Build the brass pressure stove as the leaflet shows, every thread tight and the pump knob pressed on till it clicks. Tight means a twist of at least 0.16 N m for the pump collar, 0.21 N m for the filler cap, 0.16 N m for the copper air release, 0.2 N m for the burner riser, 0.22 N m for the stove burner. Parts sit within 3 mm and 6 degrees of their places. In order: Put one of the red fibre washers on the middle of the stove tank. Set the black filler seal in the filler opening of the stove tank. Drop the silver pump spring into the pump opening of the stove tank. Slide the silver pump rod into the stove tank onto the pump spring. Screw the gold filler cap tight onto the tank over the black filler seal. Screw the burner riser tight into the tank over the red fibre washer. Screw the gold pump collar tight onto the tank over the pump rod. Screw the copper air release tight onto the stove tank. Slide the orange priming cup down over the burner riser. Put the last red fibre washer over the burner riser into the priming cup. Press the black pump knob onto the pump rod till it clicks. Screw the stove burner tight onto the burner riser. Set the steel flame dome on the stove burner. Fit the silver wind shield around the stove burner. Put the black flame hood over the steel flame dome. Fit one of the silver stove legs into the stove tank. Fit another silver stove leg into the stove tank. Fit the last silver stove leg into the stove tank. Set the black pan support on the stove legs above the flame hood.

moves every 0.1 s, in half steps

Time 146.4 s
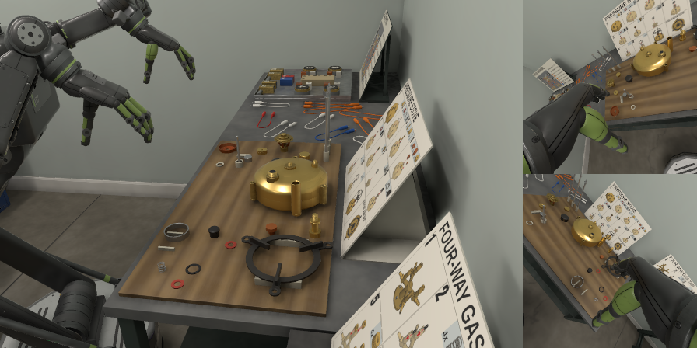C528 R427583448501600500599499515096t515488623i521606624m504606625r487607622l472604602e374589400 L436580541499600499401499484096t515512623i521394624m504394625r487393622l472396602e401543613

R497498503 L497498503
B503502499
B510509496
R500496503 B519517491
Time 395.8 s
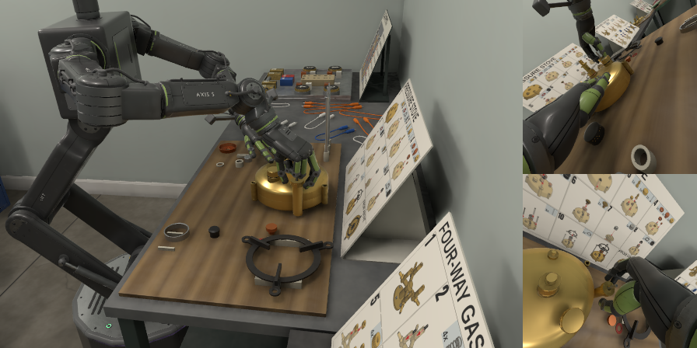C528 R514626474500600499592500461037t515521624i524573625m507573625r490541563l479539558e425564447 L495645529517592465459539582029t555396574i526357598m504347602r482355598l460377585e456599639

R503496500501420499500r500500502e469492483 Li500500499e509486487
R501500499501424501500 Lm501527521
R501498499503428500500r500499501 Li500499498
R501498499501430499500r500499501 Li500499498
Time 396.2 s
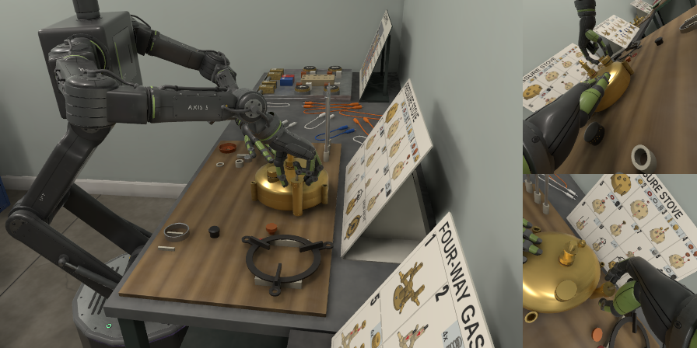C528 R514626473500600500597500524038t515521624i524573625m507573625r490540565l478539560e421563445 L495645529517592465459539582029t555396574i526357598m504347602r483356598l460377585e456599639

R501498499501430499500 Li500499498
R501496501500426500500e525526514 Li501499497r499500500
R501496501500422500500e537538522 Li501499497m501527521
R500500503500416500500 Li501499497
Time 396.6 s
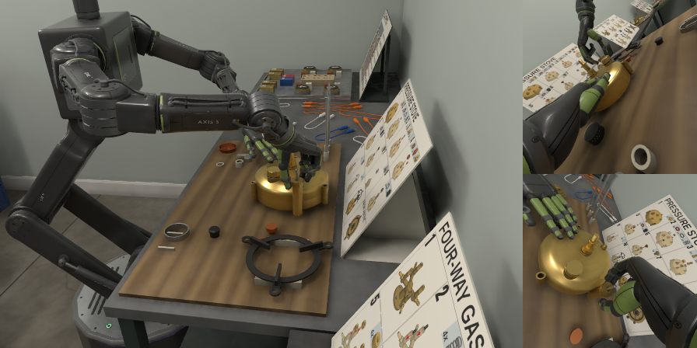C528 R514625472500600500569500572038t515521624i524573625m507573625r490540566l478539560e426568448 L495645529517592465459539582029t555396574i527357598m504347602r482355598l460377585e456599639

R500500503500408500500 Li500499497
R500498503501412499500 Li500499496
R500498503501446499500 Li500498495m501526521
Lr501500500
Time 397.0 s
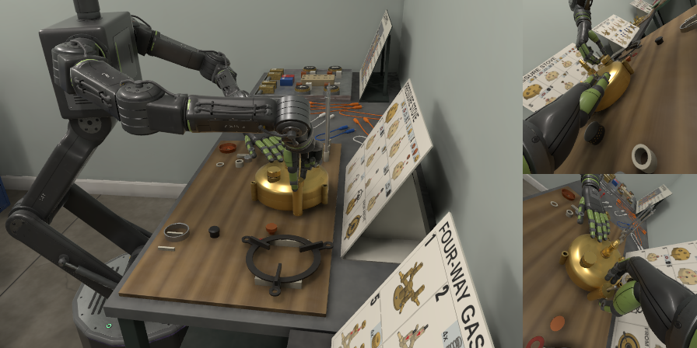C528 R515626473500600502528498596038t515521624i524573625m507573625r490540566l478539560e439572458 L495645529517592465459539582030t555396574i527356595m505346601r482355597l460377585e456599639

R499498499497496500500 Li500500501
Li500500502
Li500501503m500527522
Rt500507500i500493500m500494500 Li500501502
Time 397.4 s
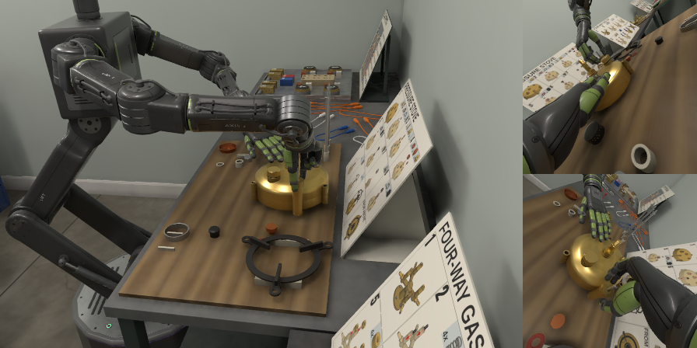C528 R515626472500600501526499597038t515521624i524573625m507573625r490540566l478539560e440572458 L495645529517592466459538583030t555396574i527355595m505346601r482355597l460377585e456599639

Rt500512500i500489500m500489500 Lr500501501
Rt500511500i500489500m500489500 Li500501501
Rt500503499i500501500m500501500l500500499
Rt501512496i499498498m499498498r500501498l500500498 Lr500501502
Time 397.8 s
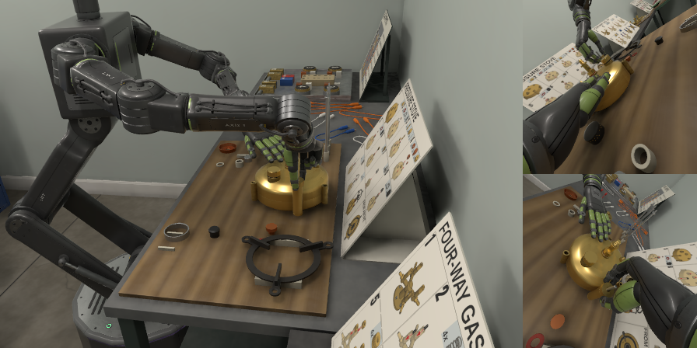C528 R515626472500600501526499597026t515526625i524567626m507567626r490540566l478539559e440572458 L495645529517592466459538583030t555396574i527356596m505346601r482355597l460377585e456599639

R499500499t502521493i498493497m499494496r500500497l501500497 Lm500528522
R499498501500510500500t502521493i498491497m499491496r500500497
R500498503500546500500t502521493i498488497m500489496r500500497l501501497 Li500501501r501503503
R500498503500580500500r500500497 Lm499528522r501504504
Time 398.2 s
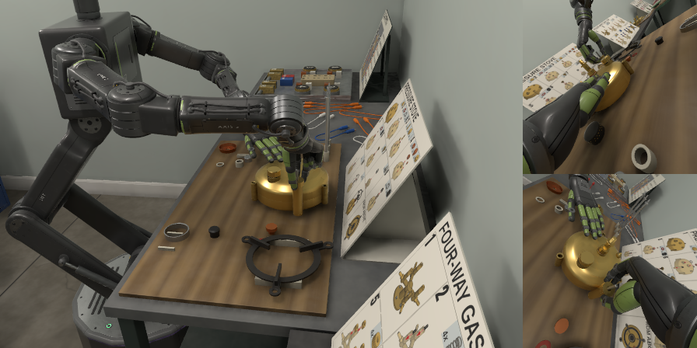C528 R515626472500600500547500588023t515528624i523567625m506567624r490540562l479540556e436572455 L495645529517592465459539582030t555396574i527356596m505346601r482355598l460377585e456599639

R499496501500590500500m500490497r500500497l500500498 Li500501501r500503503
R500498500500586500500r500500497l500500498 Lr500501500
R500498500500580500500e452476473 Lm500527522
R500498500499576499500t502521493r500501497l500501498
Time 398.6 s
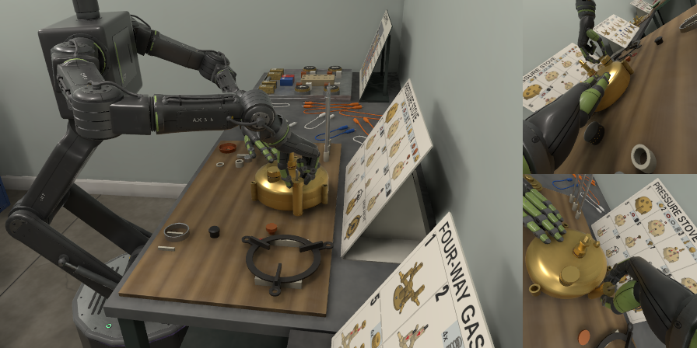C528 R514626473500600500589500545023t515528624i524567625m506567625r490540559l479540553e423569446 L495645529517592466459538583030t555396574i527356597m504346601r482355597l460377585e456599639

R500498500500574500500
R499498501501576499500 Li500501501r501500500
R500500500500578500500r499501499l500501499
R500498500500582500500
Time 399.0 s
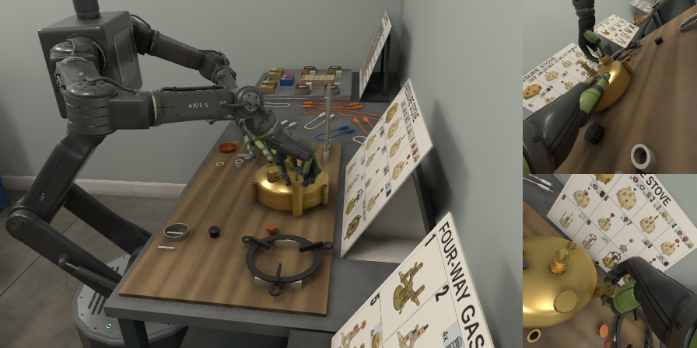C528 R514626473500600500600500490023t515528624i524567625m506567625r490541557l478541552e421567445 L495645529517592466459538583030t555396574i527356596m504346601r483355597l460377585e456599639

R500498500500588500500 Lm500528522
R501498499500600500500r500502499 Lr500500501
R501498499500608500500 Lm500529523
R501498499499612501500 Lr500501502
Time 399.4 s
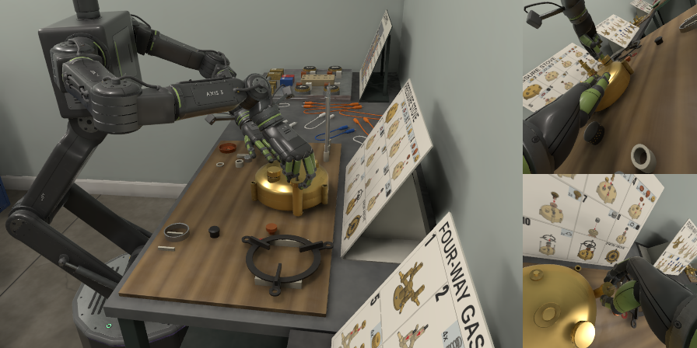C528 R515626474501600501574500433023t515528624i524566625m506566625r490543556l478542551e430568450 L495645529517592465459538583030t555396574i527356596m504346601r483355597l460377585e456599638

R501498499499612501500e579506562 Li500501502r500501501
R500498500499612501500
R499498499499610501500
R499498499499610501500e568506580 Li500501501r499501501
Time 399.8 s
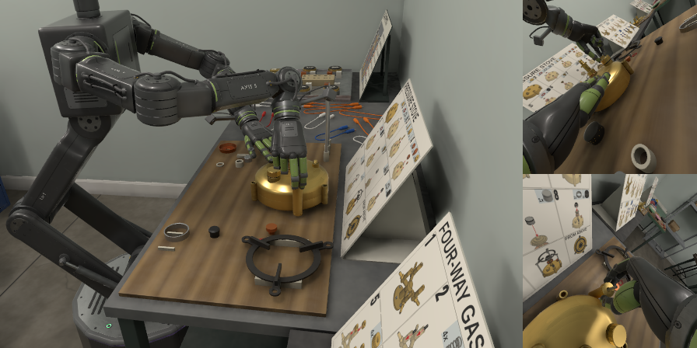C528 R516626474500600500491500400023t515527624i523566625m506566625r490543556l478542551e446571465 L495645529517592465459539583030t555396574i527356597m504346601r483355597l460377585e456598638

R499498499500606500500 Lm500529523
R499498499500598500500e553498579
R497498500501588501500e547484579 Li500501500
R497498500500556500500
